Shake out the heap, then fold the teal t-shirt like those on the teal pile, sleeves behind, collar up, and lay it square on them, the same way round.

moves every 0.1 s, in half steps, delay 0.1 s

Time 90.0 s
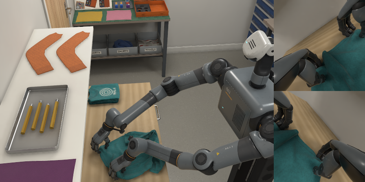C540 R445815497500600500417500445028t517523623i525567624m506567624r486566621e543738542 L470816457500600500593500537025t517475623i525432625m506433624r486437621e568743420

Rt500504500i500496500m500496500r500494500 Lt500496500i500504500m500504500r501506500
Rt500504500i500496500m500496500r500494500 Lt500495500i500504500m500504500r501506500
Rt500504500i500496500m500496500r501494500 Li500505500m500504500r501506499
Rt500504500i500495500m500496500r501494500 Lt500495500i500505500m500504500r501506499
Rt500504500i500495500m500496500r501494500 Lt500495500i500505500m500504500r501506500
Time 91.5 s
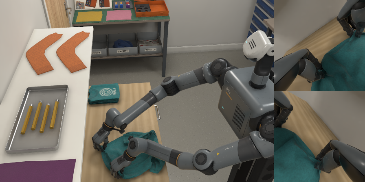C540 R445815496500600500417500445000t517534625i524551625m506552625r487547621e543738542 L470815457500600500593500537003t516467625i524448625m506447625r487452621e568743420

Rt506542478i498475487m500487493 Lt506455477i498524488m500513493
Lm500513493
hold
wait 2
R504488504498502502500 L502488500500502502500e496496478
R511472509496504504500 L504470500499504506500
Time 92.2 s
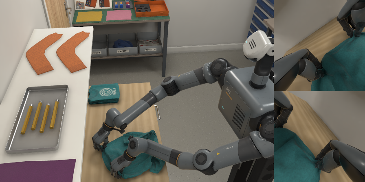C540 R445815497500600500417500445000t516537624i524551625m506552625r487547621e543738542 L470815457500600500593500537001t516464625i524447626m506447625r487452621e568743420

R519454514495506509500 L506452499497508508500
R526438516495508511500e533490575 L512440501497510510500
R530434519493508511500 L514434501497512512500
R532434519493508511500 L512434501497512512500
R534438519493510513500 L512438503497512512500
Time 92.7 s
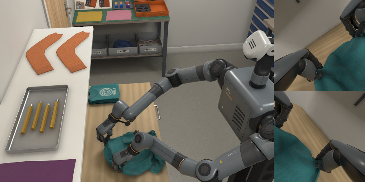C540 R451800501491599495413490451000t516537624i524551625m506552625r487547621e551737559 L472800457490599498595510528001t516464625i524446626m506447626r487452621e568743407

R534440519493510513500 L514440505497512514500
R534440521493510513500 L514440505497512514500e504490461
R536440521493510513500 L516440504499512514500e503488464
R538442521493510513500 L517442506499512514500e505490465
R538442521495510513500 L517444506497512514500
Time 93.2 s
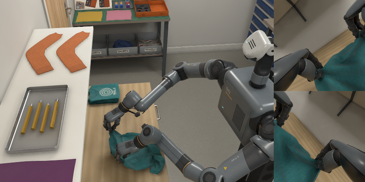C540 R460783507478597491411476461000t516537624i524551625m506552625r487547621e563736574 L476783458476597497596524517001t516464625i524446626m506446626r487452621e570741395

R540442520495510514500 L517442508497512514500
R542444522493512515500 L519444508497512514500
R544446522493512513500 L519446508497512514500
R542448522495510513500 L519448508499512514500i498526487e504486476
R534458519497508510500 L515458509499510510500
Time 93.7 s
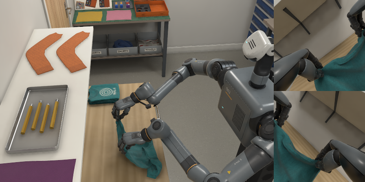C540 R471767513464593489412462472000t516538624i524551625m506552625r487547621e578735583 L480768461463593498593538505001t517463624i524446626m506446626r487452621e572739388

R525472514497506506500 L511470507499508508500
R513486507 L506484503
hold
hold
hold
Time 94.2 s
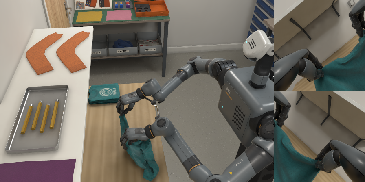C540 R476762516460591488413458476000t516538624i524551625m506552625r487547621e585735586 L482762462458591500591542501001t517463624i524446626m506446626r487452621e572737385

hold
hold
L500500500
hold
hold
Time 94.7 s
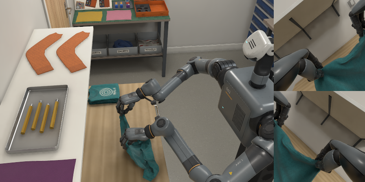C540 R476762515460591488412458476000t516538624i524551625m506552625r487547621e585735586 L482762462458591500591542501001t517464624i524446626m506446626r487452621e572737385

R500500500
hold
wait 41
R504482504499502506500 L502482504501502506500
R507460509499502510500 L505460508499502510500
R511436515497502514500 L507436509499502514500
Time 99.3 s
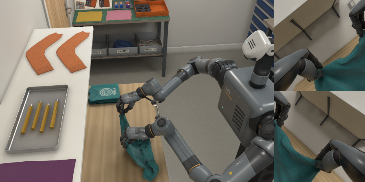C540 R476760516457590488413456477000t516538624i524551625m506552625r487547621e586735586 L482760463456590500590544500001t517464624i524446626m506446626r487452621e572737385

R512422519496504518500e528486516 L507420513500502520500e489482495
R512416521494504521500 L505416514500502522500e488478497
R510414521494504521500 L505416516500502522500e486480501
R506414520496504520500 L503414516500504522500e486480503
R504416520496504520500 L501414516500504520500e484478505
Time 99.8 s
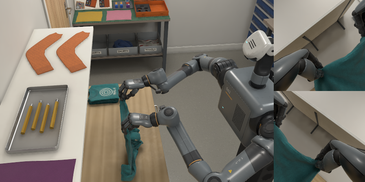C540 R478737522442580486422440482000t516538624i524551625m506552625r487547621e593732590 L483738466440580501580560499001t516463624i524446626m506446626r487452621e569732384

R502414520496504520500 L499414516502502520500e483476508
R500414520496502518500 L499416516502502520500e483476510
R498414520498502518500 L499416516502502518500e483472510
R498416520498504518500 L497416516500504518500
R498416520496504518500 L497414516500504518500
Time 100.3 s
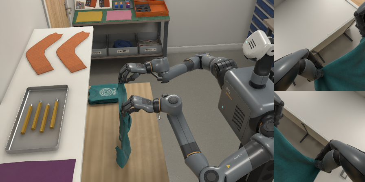C540 R478713527428568485434426486000t516538624i524551625m506552625r487547621e595730591 L483714471426568503568574497001t516463624i524446626m506446626r487452621e565726386

R498418518496502516500 L497418514502502518500
R497432514497502514500 L497432512501502514500e485472509
R499452512499502510500 L497452510501502510500
R501476506499502506500 L498476504
hold
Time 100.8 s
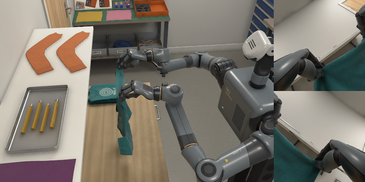C540 R477695532420558485443418489000t516538624i524551625m506552625r487547621e593728591 L481695475419558505558582497001t516463624i524446626m506446626r487452621e561719389

R500498498 L500498498500500502500
hold
R500500500
L502502500
hold
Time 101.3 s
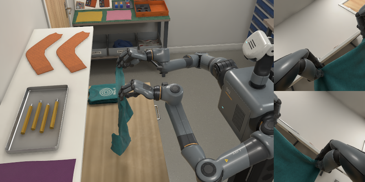C540 R477695532419557485444418490000t516538624i524551625m506552625r487547621e593729591 L481695475418557505557582497001t516463624i524446626m506446626r487452621e561719390

hold
L500498500
hold
hold
hold
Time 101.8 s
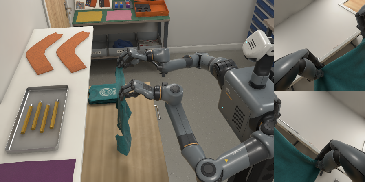C540 R477695532419557485444418490000t516538624i524551625m506552625r487547621e593729591 L481695475418557505557582497001t516463624i524446626m506446626r487452621e561719390

hold
hold
hold
hold
R518460504 L520462498
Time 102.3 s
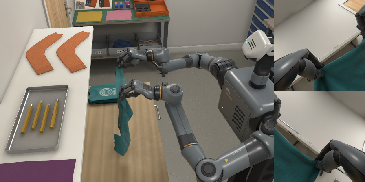C540 R477695532419557485444418490000t516538624i524551625m506552625r487547621e593729591 L481695475418557505557582497001t516463624i524446626m506446626r487452621e561719390

R535428507 L536430499e490468503
R530446503 L530446499
R508494499 L508494499
R466584501 L466584497
R436654500e500594460 L435654496e523562490
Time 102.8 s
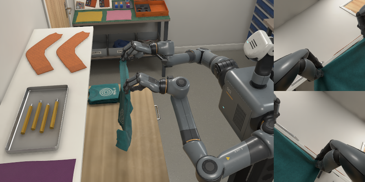C540 R482687533419557485444418490000t516538624i524551625m506552625r487547621e594723593 L486688475418557505556582497001t516463624i524446626m506446626r487452621e559715390

R449622493 L447620497
R487530493 L488528497
R538412502 L540414500e488466501
R571342505 L571342504e476436506
R556382499 L555382505
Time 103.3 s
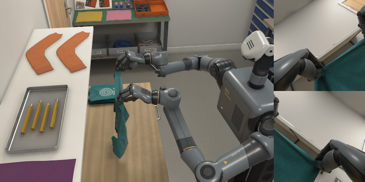C540 R477695533419557485444418490000t516538624i524551625m506552625r487547621e594732590 L482695474418557505557582497001t516463624i524446626m506446626r487452621e562721389

R512474497 L512476501
R456586502 L455586496
R428658499 L427656495e523560492
R451622493 L450622499
R489536493 L490538499
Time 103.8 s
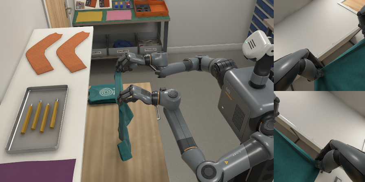C540 R473706532420558485443418490000t516538624i524551625m506552625r487547621e594733589 L478706474418558505558582497001t516463624i524446626m506446626r487452621e562722389

R520464500 L520466500
R528432501 L528434499
R520440500 L520440500e490472499
R508462501 L508462501
R502482500 L500482500
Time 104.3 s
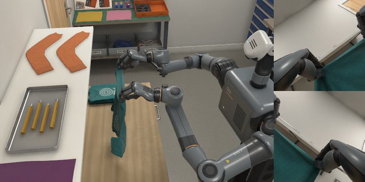C540 R477696532419557485444418490000t516538624i524551625m506552625r487547621e593730591 L482697474418557505557582497001t516463624i524446626m506446626r487452621e561720389

hold
hold
hold
hold
hold
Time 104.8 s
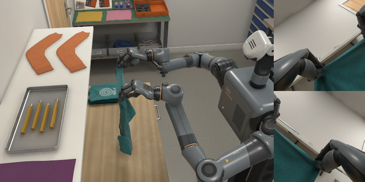C540 R477695532419557485444418490000t516538624i524551625m506552625r487547621e593728591 L482695474418557505557582497001t516463624i524446626m506446626r487452621e561719389

hold
hold
L502498500
hold
hold
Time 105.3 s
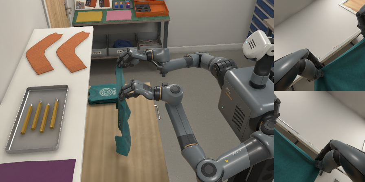C540 R477695532419557485444418490000t516538624i524551625m506552625r487547621e593728591 L481695474418557505557582497001t516463624i524446626m506446626r487452621e561719389

hold
hold
hold
hold
hold
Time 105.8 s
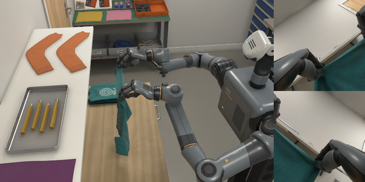C540 R477695532419557485444418490000t516538624i524551625m506552625r487547621e593728591 L481695474418557505557582497001t516463624i524446626m506446626r487452621e561719389

hold
hold
hold
hold
hold
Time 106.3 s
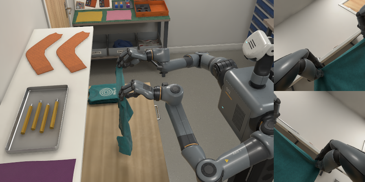C540 R477695532419557485444418490000t516538624i524551625m506552625r487547621e593728591 L481695474418557505557582497001t516463624i524446626m506446626r487452621e561719389

hold
hold
hold
hold
hold
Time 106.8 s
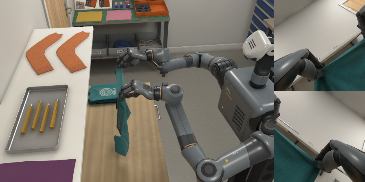C540 R477695532419557485444418490000t516538624i524551625m506552625r487547621e593728591 L481695474418557505557582497001t516463624i524446626m506446626r487452621e561719389

hold
hold
hold
hold
hold
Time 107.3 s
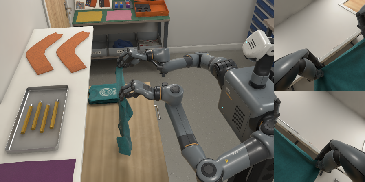C540 R477695532419557485444418490000t516538624i524551625m506552625r487547621e593728591 L481695474418557505557582497001t516463624i524446626m506446626r487452621e561719389

hold
hold
hold
hold
hold
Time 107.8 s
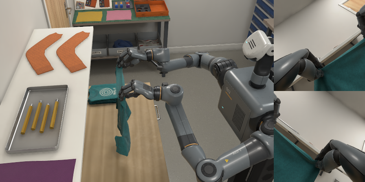C540 R477695532419557485444418490000t516538624i524551625m506552625r487547621e593728591 L481695474418557505557582497001t516463624i524446626m506446626r487452621e561719389

hold
hold
hold
hold
hold
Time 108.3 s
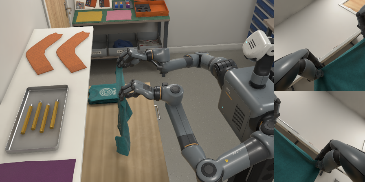C540 R477695532419557485444418490000t516538624i524551625m506552625r487547621e593728591 L481695474418557505557582497001t516463624i524446626m506446626r487452621e561719389

hold
hold
hold
hold
hold
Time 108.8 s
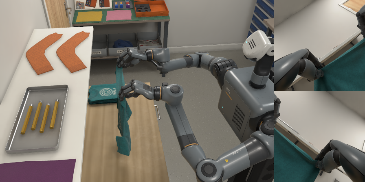C540 R477695532419557485444418490000t516538624i524551625m506552625r487547621e593728591 L481695474418557505557582497001t516463624i524446626m506446626r487452621e561719389

hold
hold
hold
hold
hold
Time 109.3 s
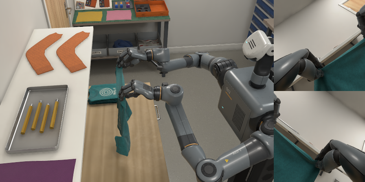C540 R477695532419557485444418490000t516538624i524551625m506552625r487547621e593728591 L481695474418557505557582497001t516463624i524446626m506446626r487452621e561719389

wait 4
Re505478510
Re512452519
R500500502e516436523
Re518432520
Re513434515
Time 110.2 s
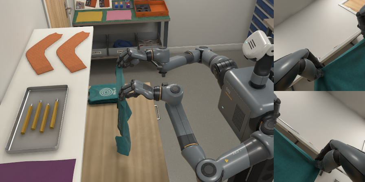C540 R477695532419557485444418490000t516538624i524551625m506552625r487547621e596719595 L481695474418557505557582497001t516463624i524446626m506446626r487452621e561719389

R500500498e511438511
R500500498500498498500e509440507
R500500498e507444505 L500500498500500498500
R499502490502500496500e500446502 L497500490499500494500
R494504480503502490500 L494502480499498490500
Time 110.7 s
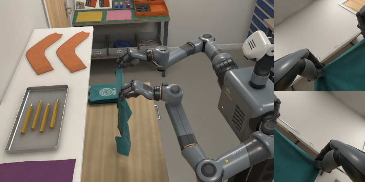C540 R477695532420558485443418490000t516538624i524551625m506552625r487547621e599703597 L481695474418558505558582497001t516463624i524446626m506446626r487452621e561719389

R491508467503502484500 L493508467499496484500
R492510455504502478500 L490512455500496478500
R493514448504502474500 L493516448500496474500
R497516448506502473500 L498516452499496472500
R504516451506502473500 L502516454498496474500e508486477
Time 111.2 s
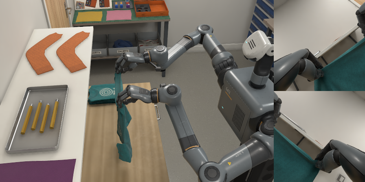C540 R475698523431571487430429488000t516538624i524551625m506552625r487547621e591686594 L480698465429571503571571498000t516463624i524446626m506446626r487452621e562718385

R506518455504504476500 L504518455498496474500
R506518455504504476500 L506518453500496474500
R508520453506502473500 L508520453500496474500
R516522452506500475500 L516524452500498474500
R526524453504500476500 L526526453500498474500
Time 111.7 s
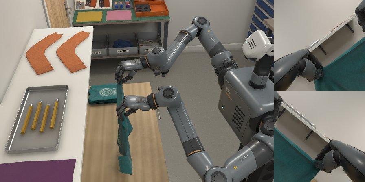C540 R477704510450586492415450487000t516538623i524551625m506552625r487547621e582671586 L482704452449586500586551500000t516463624i524446626m506446626r487452621e565716379

R538526456504500476500 L538526456498500474500
R546528460504502478500 L546528460498500476500
R551530465504502478500 L551530465500500476500e525504470
R552530471504500476500 L552530471500500476500
R552530477502498478500 L550530477500500478500
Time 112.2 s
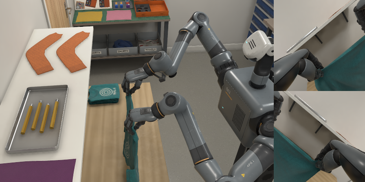C540 R489713498471595496405470486000t516538623i524551625m506552625r487547621e578662579 L493713440470595500595530501000t516463624i524446626m506446626r487452621e571718371

R551530483503500484500 L551530483500500482500
R553528491503500486500 L555528491499500484500
R558526495503500486500 L558526495499500484500
R550520497501500488500 L548522498499500488500
R536516497501500490500e495522513 L534516499499500490500
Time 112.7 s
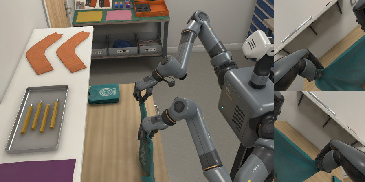C540 R504721494487599498402486485000t516539623i524551625m506552625r487547621e578661578 L508721436487599500599513501000t516463624i524446626m506446626r487452621e578722366

R520512500e489532515 L520510500
R506506503 L508504501
R500500502500500498500 L502502502500500498500
hold
hold
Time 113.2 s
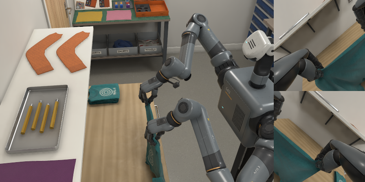C540 R509723495491600498401491485000t516539623i524551625m506552625r487547621e578665581 L514724437491600500600509501000t516463624i524446626m506446626r487452621e579723366

hold
hold
hold
hold
L500498500
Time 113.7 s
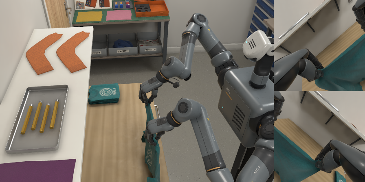C540 R509723494492600498401492485000t516539623i524551625m506552625r487547621e578665581 L514724436491600500600509501000t516463624i524446626m506446626r487452621e579723366

hold
hold
hold
hold
hold
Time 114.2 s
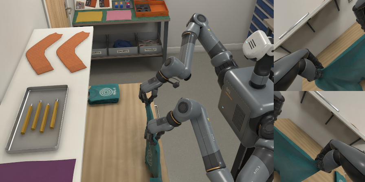C540 R509723494492600498401492485000t516539623i524551625m506552625r487547621e578665581 L514724436491600500600509501000t516463624i524446626m506446626r487452621e579723366

hold
hold
hold
hold
hold
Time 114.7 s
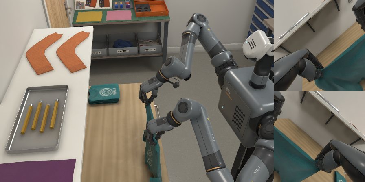C540 R509723494492600498401492485000t516539623i524551625m506552625r487547621e578665581 L514724436491600500600509501000t516463624i524446626m506446626r487452621e579723366

hold
hold
hold
hold
hold
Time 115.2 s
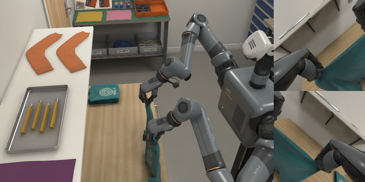C540 R509723494492600498401492485000t516539623i524551625m506552625r487547621e578665581 L514724436491600500600509501000t516463624i524446626m506446626r487452621e579723366

hold
hold
hold
hold
hold
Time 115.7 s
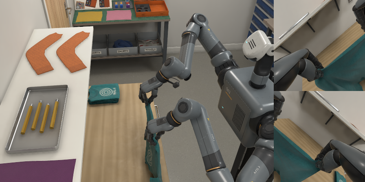C540 R509723494492600498401492485000t516539623i524551625m506552625r487547621e578665581 L514724436491600500600509501000t516463624i524446626m506446626r487452621e579723366

hold
hold
hold
hold
hold
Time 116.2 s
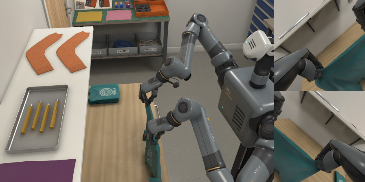C540 R509723494492600498401492485000t516539623i524551625m506552625r487547621e578665581 L514724436491600500600509501000t516463624i524446626m506446626r487452621e579723366

hold
hold
R493498513 L493498511
R484496526502498498500 L486496525500504498500
R476494540 L480494540500506496500
R471494553500498496500 L473494551500508496500
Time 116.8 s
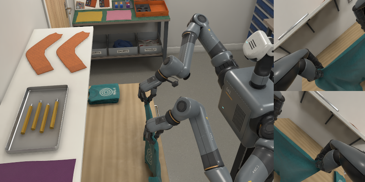C540 R508723497492600499402492484000t516539623i524551625m506552625r487547621e579667582 L512723439492600500600508499000t516463624i524446626m506446626r487452621e576722368

R473494557500496496500 L473494557500508498500
R479494556 L475494557500508498500
R487494555 L479494556500508500500
R493494555502502500500 L483494556502510500500
R495494555502504500500 L483494556502510500500
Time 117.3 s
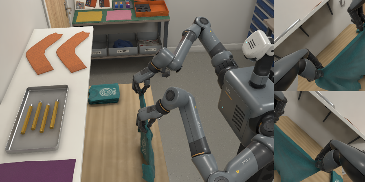C540 R502722512494600499402494482000t516539623i524551625m506552625r487547621e585675589 L505722454495600500600505492000t516463624i524446626m506446626r487452621e566719379

R497496556 L481496558500510502500
R499498556500504500500 L481496558500510502500e477482536
R503496556 L483496558500510502500
R507496556500504502500e536536515 L485496558500510502500
R511496555e537536513 L485496560502510502500
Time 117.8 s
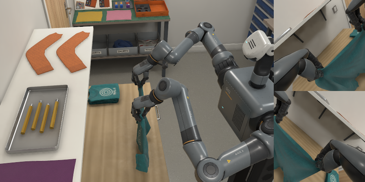C540 R501721527494600499401494485000t516539623i524551625m506552625r487547621e593685595 L500721470495600501598505483000t516463624i524446626m506446626r487452621e559714390

R515496557502504500500e539536512 L485496558502510502500
R519496556e541538510 L485498558500510502500
R523498556500502500500e545542508 L485498560500510502500
R527498554500504500500e545544506 L487498559502510502500
R524498544e536532503 L490498547502508500500
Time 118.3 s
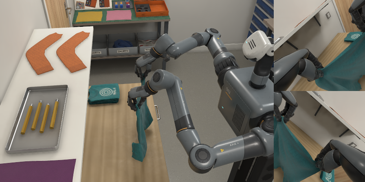C540 R505720543493600499401493488000t516539623i524551625m506552625r487547621e605696598 L496720486494600501596506474000t516463624i524446626m506446626r487452621e555711402

R519500530 L493500533500506500500
R509498515 L495500514
hold
hold
hold
